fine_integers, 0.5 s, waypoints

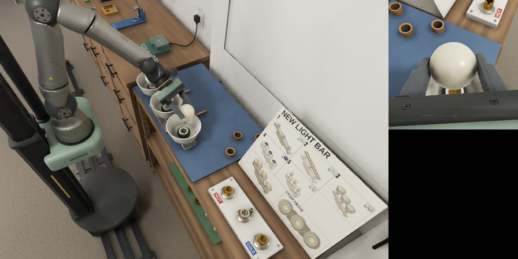R 457 -256 181, 32 -73 -61, -86 -49 13, 58. Base. Camera 147 -887 953, 30 55 -78, 88 -47 1
45731,-25560,18100,21239,-11549,9360,5796,0,0,0

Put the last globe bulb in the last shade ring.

44403,-25143,14435,21455,-10650,9021,5436,-3,-4,0
